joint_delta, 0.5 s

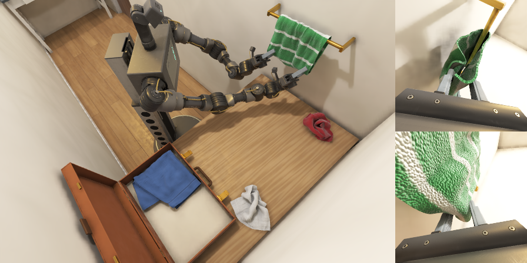R joints 50 -16 -5 45 10 43 115, 810 -87 1102, 67 -3 74, -62 -56 55, 37. L joints 51 12 -76 82 64 2 -106, 681 56 1100, 67 -19 71, -66 -58 47, 36. Torso joints 670. Base. Camera 424 -873 1927, -14 48 -87, 99 4 -14

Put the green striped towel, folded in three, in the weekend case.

R501500500500500499500490 L501500501500499499500490
